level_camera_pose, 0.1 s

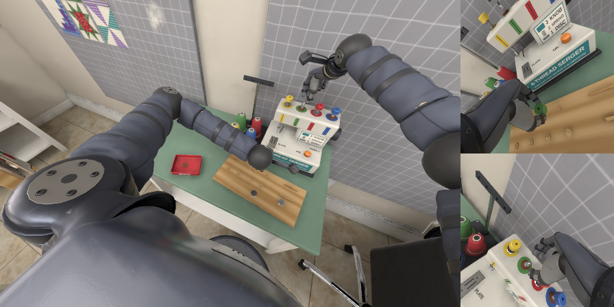R 301 359 528, 0 100 -1, 13 1 99, 28, tips 15 25 125, 24 68 125, 6 68 125, -10 40 66, -21 39 60. L 140 560 336, 0 100 0, -40 0 -92, 12, tips 16 -27 124, 16 -62 126, 7 -45 63, -10 -43 56, -22 -42 51. Base. Head 32 54. Camera 626, 0 81 58, 100 0 0
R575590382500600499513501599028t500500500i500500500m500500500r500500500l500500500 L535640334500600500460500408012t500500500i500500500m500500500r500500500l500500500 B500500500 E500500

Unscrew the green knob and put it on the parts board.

R575596382500600499513501599028t500499500r500500499 L535648333500600500460500408000t502485496i502516495m500501501l501500500 E499500
